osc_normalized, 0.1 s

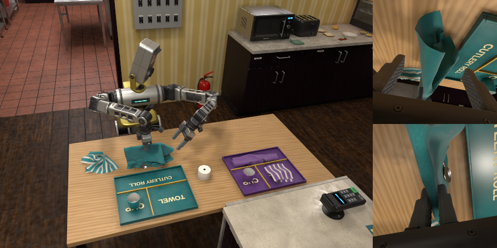R 489 -41 132, -7 0 -100, 100 0 -7, 11. L 487 133 131, 0 -63 -78, 100 0 0, 86. Base. Camera 1707 -229 1178, -77 26 -58, 29 95 4

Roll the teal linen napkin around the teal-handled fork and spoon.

[0.000, 0.000, 0.000, 0.000, 0.000, 0.000, 0.85, 0.008, 0.041, -0.023, -0.090, -0.008, -0.001, -0.49, 0.000, 0.000, 0.000]
